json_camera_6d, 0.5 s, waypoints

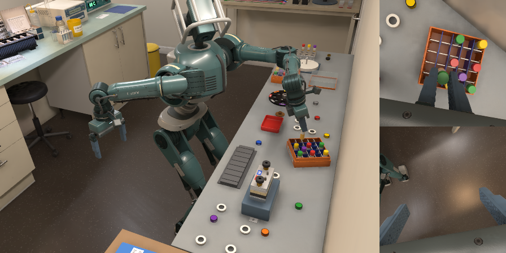R -279 69 1237, 5 83 55, -60 47 -65, 110. L 452 1 1385, 37 77 52, 0 56 -83, 17. Base. Camera 915, -5 -83 -55
{"right": {"position": [-0.279, 0.069, 1.237], "rotation": [0.801, 0.296, -0.521, -0.597, 0.465, -0.654], "gripper": 0.110}, "left": {"position": [0.452, 0.001, 1.385], "rotation": [0.931, -0.305, -0.203, 0.001, 0.557, -0.831], "gripper": 0.017}, "base": [0.000, 0.000, 0.000]}

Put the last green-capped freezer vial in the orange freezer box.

{"right": {"position": [-0.279, 0.069, 1.237], "rotation": [0.801, 0.296, -0.521, -0.597, 0.465, -0.654], "gripper": 0.110}, "left": {"position": [0.453, 0.035, 1.409], "rotation": [0.930, -0.312, -0.197, 0.011, 0.557, -0.830], "gripper": 0.013}, "base": [0.000, 0.000, 0.000]}
